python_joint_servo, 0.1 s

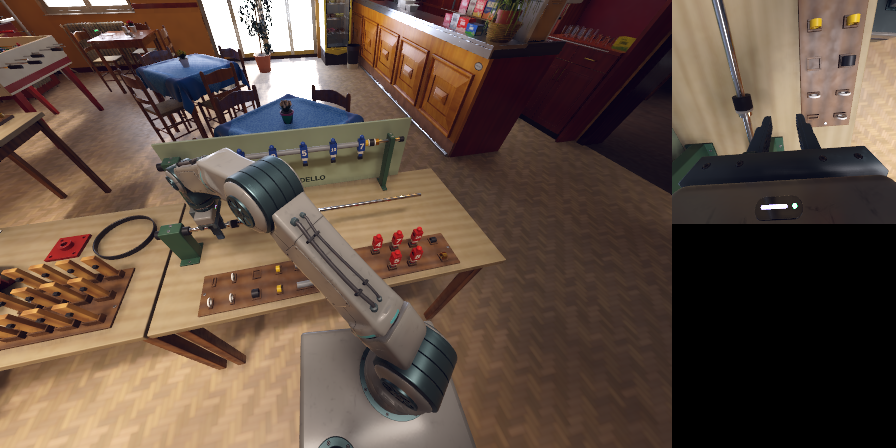R joints -47 49 2 66 -2 65 132, 493 479 188, 0 0 -100, -99 -13 0, 34. Torso joints 536. Base. Camera 0 143 764, 65 -6 -76, -9 -100 0
arm.servo_j([-0.819, 0.862, 0.032, 1.148, -0.031, 1.131, 2.297])
arm.gripper.move(0.034)
torso.move(0.536)
base.move(0.000, 0.000, 0.000)

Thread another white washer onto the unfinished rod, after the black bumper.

arm.servo_j([-0.892, 0.839, 0.028, 1.270, -0.027, 1.033, 2.369])
